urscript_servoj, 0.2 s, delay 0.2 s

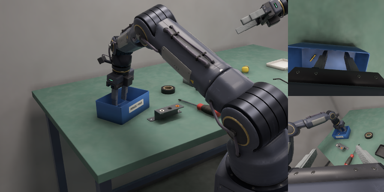R joints 18 -19 -10 123 49 64 103, 356 -222 316, 57 70 -43, 56 -71 -42, 110. L joints -12 67 1 49 -26 60 36, 681 82 40, 18 0 -98, 23 -97 5, 47. Torso joints 522. Camera -208 749 510, 69 -62 -38, -68 -74 -3
servoj([0.3180, -0.3229, -0.1670, 2.1551, 0.8598, 1.1156, 1.7998]) # right
rq_move(0) # right
servoj([-0.2045, 1.1695, 0.0154, 0.8571, -0.4509, 1.0434, 0.6336]) # left
rq_move(147) # left
set_torso([0.522])

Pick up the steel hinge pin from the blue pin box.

servoj([0.3181, -0.3236, -0.1680, 2.1556, 0.8596, 1.1171, 1.7991]) # right
servoj([-0.1972, 1.3104, 0.0213, 0.6280, -0.4305, 1.2143, 0.5815]) # left
